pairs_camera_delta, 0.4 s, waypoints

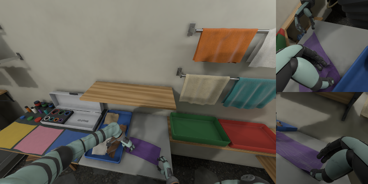R 130 452 630, -40 30 87, 20 -89 40, 25, tips 13 21 104, 18 58 105, 4 58 105. L -68 404 705, 0 81 59, -95 -18 26, 26, tips 13 -20 104, 18 -59 105, 3 -59 105. Base. Head 9 36. Camera 768, 0 -81 -59

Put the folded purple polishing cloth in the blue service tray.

R: position x=+44 y=-35 z=-40 rotation rx=-4.8 ry=-1.2 rz=-3.7 grip=+1 thumb thumb_x=+0 thumb_y=-1 thumb_z=+0 index index_x=+0 index_y=+0 index_z=+0 middle middle_x=+0 middle_y=+1 middle_z=+0 | L: position x=+6 y=-28 z=-20 rotation rx=+0.1 ry=+0.3 rz=+0.4 grip=-1 thumb thumb_x=+0 thumb_y=+0 thumb_z=+0 index index_x=+0 index_y=-1 index_z=+0 middle middle_x=+0 middle_y=-1 middle_z=+0 | base forward=+0 left=+0 turn_left=+0.0 | head pan=+0.0 tilt=+0.1
